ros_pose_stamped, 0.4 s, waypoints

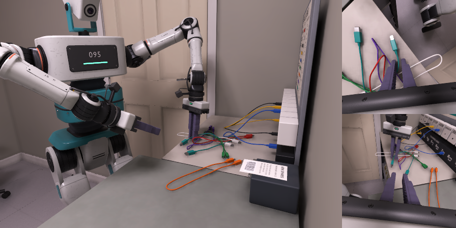R 425 56 928, 0 87 -50, 100 0 0, 19. L 391 299 821, -2 -10 -99, -98 18 0, 14. Base. Camera 1013 -391 1193, -71 64 -27, 68 73 -4
right_pose: {position: {x: 0.4250, y: 0.0561, z: 0.9276}, orientation: {x: -0.611, y: -0.614, z: -0.354, w: 0.353}}
right_gripper: {position: 0.0192}
left_pose: {position: {x: 0.3913, y: 0.2988, z: 0.8211}, orientation: {x: 0.640, y: -0.766, z: 0.032, w: 0.039}}
left_gripper: {position: 0.0145}
base: {forward: 0.0000, left: 0.0000, turn_left: 0.000}

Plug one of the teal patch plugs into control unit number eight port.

right_pose: {position: {x: 0.4251, y: 0.0561, z: 0.9277}, orientation: {x: -0.611, y: -0.614, z: -0.354, w: 0.353}}
left_pose: {position: {x: 0.3932, y: 0.3000, z: 0.9497}, orientation: {x: 0.689, y: -0.714, z: 0.084, w: 0.087}}
left_gripper: {position: 0.0185}
